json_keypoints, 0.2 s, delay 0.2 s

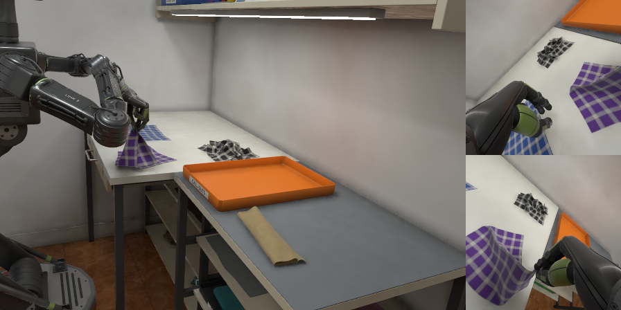R 407 -124 958, 2 -2 -100, 100 -1 2, 0, tips 13 39 125, 24 49 125, 4 49 126, -10 43 56, -22 42 51. L 422 127 948, 2 1 -100, -100 10 -2, 12, tips 14 -33 124, 26 -59 128, 7 -60 126, -10 -41 62, -22 -40 56. Base. Camera 107 -1506 1318, 42 85 -30, 90 -42 7
{"right": {"points": [404.1, -122.4, 1077.9, 396.8, -124.4, 957.8, 416.8, -124.6, 958.2], "thumb": [13.5, 38.6, 125.4], "index": [24.2, 48.5, 125.2], "middle": [4.4, 49.5, 126.0], "ring": [-10.5, 42.8, 55.7], "little": [-22.0, 41.8, 51.0]}, "left": {"points": [420.0, 126.7, 1067.6, 406.5, 128.8, 947.4, 438.0, 125.7, 948.0], "thumb": [14.2, -32.9, 124.5], "index": [25.7, -59.2, 127.6], "middle": [6.7, -59.9, 125.8], "ring": [-10.0, -41.4, 62.1], "little": [-21.6, -39.8, 56.4]}, "base": [0.0, 0.0, 0.000]}

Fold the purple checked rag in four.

{"right": {"points": [404.4, -122.4, 1077.9, 397.0, -124.3, 957.7, 417.0, -124.6, 958.1], "thumb": [16.7, 60.0, 117.6], "index": [21.4, 40.9, 122.3], "middle": [4.9, 39.8, 120.5], "ring": [-10.7, 42.9, 55.6], "little": [-21.3, 41.0, 51.2]}, "left": {"points": [449.6, 91.3, 1044.2, 425.5, 100.2, 923.6, 478.6, 80.6, 924.9], "thumb": [14.3, -19.9, 124.4], "index": [25.1, -73.3, 125.8], "middle": [6.2, -71.3, 125.4], "ring": [-10.0, -41.6, 64.7], "little": [-21.6, -39.8, 58.7]}}
